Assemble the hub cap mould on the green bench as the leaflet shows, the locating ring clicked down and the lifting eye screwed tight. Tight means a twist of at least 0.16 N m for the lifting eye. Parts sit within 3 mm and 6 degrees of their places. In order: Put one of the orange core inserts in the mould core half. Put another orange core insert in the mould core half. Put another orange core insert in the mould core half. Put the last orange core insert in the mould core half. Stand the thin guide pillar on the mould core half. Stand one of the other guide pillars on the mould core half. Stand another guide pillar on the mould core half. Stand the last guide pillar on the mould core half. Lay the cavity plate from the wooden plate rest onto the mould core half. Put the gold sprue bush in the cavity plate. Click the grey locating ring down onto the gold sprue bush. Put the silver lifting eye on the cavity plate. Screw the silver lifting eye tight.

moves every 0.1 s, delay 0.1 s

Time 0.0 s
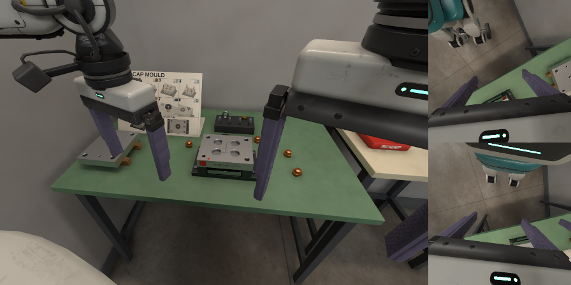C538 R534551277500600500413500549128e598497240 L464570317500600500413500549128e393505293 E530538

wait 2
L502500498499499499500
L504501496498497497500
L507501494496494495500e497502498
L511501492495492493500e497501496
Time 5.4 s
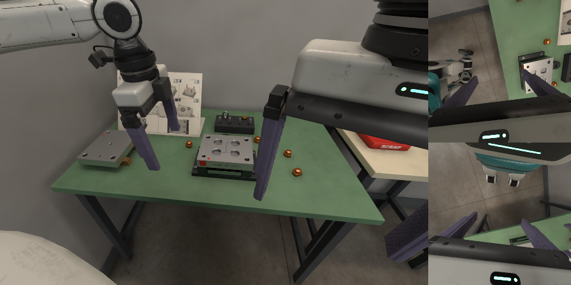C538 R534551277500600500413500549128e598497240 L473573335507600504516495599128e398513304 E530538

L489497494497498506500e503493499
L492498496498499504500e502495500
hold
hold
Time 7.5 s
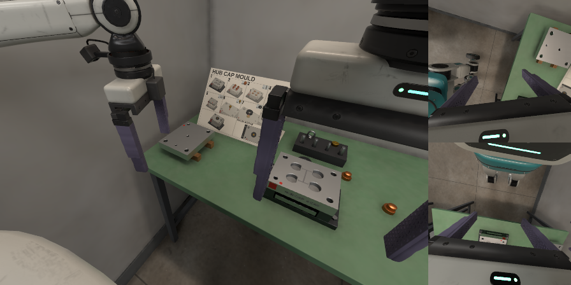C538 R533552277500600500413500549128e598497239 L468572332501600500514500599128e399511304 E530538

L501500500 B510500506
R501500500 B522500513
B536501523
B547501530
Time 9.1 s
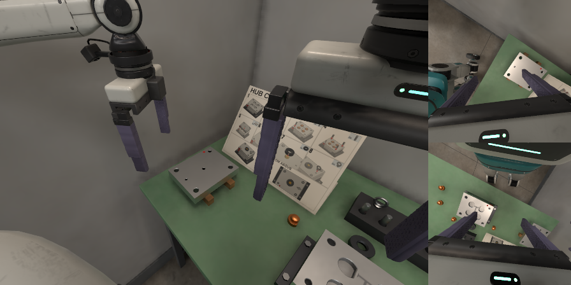C538 R533552277500600500413500549128e598497240 L468572332500600500514500599128e399511304 E530538

hold
hold
hold
hold
E490502
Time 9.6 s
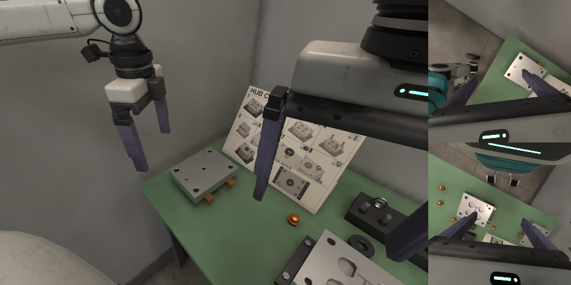C538 R533552277500600500413500549128e598497240 L468572332500600500514500599128e399511304 E530538

E466507
E433513
E401519
E376524
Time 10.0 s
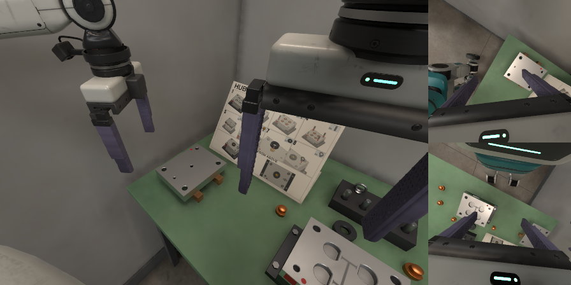C540 R527551281500600500407500538128e595496252 L455571327500600500501500600128e390510290 E522540

E361526
E358527
E368525
E390521
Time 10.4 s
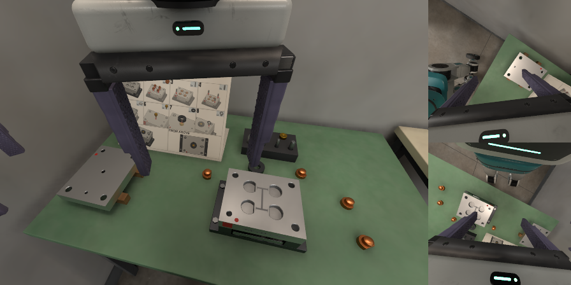C546 R494549286500600500402500481128e567494299 L408569286500600500447500585128e374508220 E490546

E423515
hold
hold
hold
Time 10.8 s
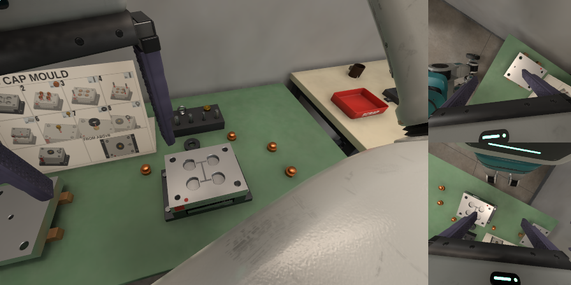C550 R472547279500600500417500445128e535492319 L393567246500600500418500558128e387506171 E467550

hold
hold
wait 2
R509507505500507500460
R519514511500516500460
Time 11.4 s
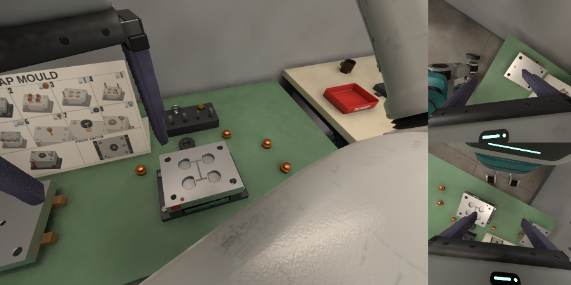C551 R471547278500600500418500443128e533492319 L393567244500600500417500556128e388506169 E466550

R528520517500523500460
R534525520500528500500
R537527521500531500500e544508511
R538527521500531499500e545509508
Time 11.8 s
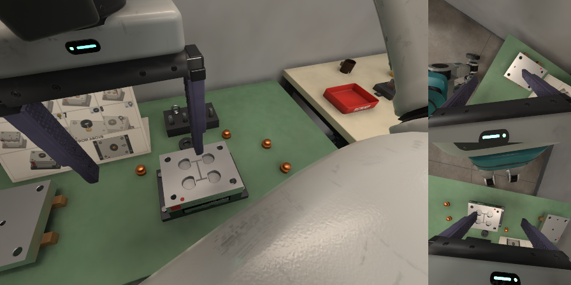C551 R483555285499600500404500473128e546495325 L393567244500600500417500556128e388506169 E466550

R538526521500531499500e545512505
R537527521500531500460e545515503
R537527521500530500460e545518501
R537527521500530499460e545521499
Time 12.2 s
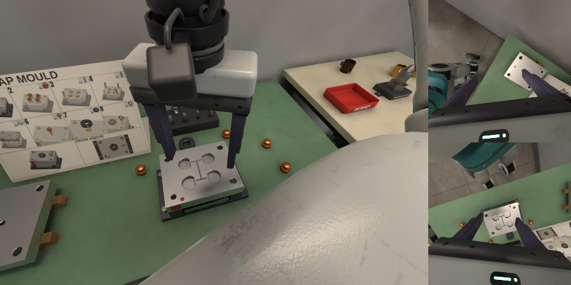C551 R499568294499600500402499521088e567501328 L393567244500600500417500556128e388506169 E466550

R537527522500531499469e545523495
R537527522500531499500
R537526521501531499500
R538527521501531499500
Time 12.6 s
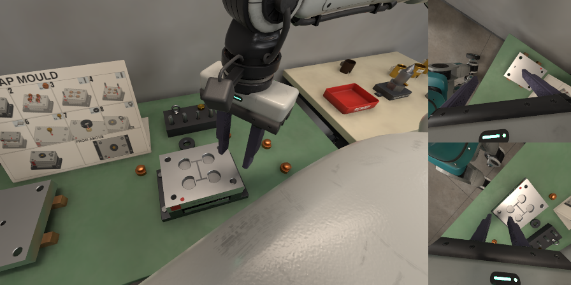C551 R516580304499600499423500564046e588512326 L393567244500600500417500556128e388506169 E466550

R538527521501530499500
R537527521500530500500
R537527521500531500500
R538527522501531499500
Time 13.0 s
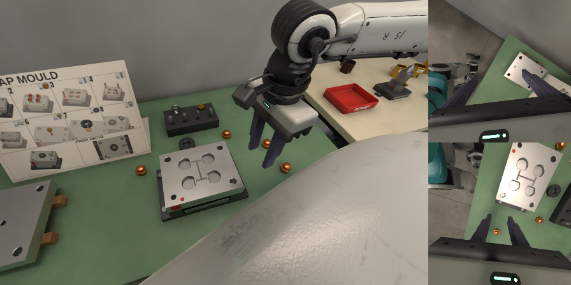C551 R532592313499600499461500592046e608527316 L393567244500600500417500556128e388506169 E466550

R538527522501531499500
R537527522501531499500
R536526522501530499500e517520470
R534524520500528499500e513518474
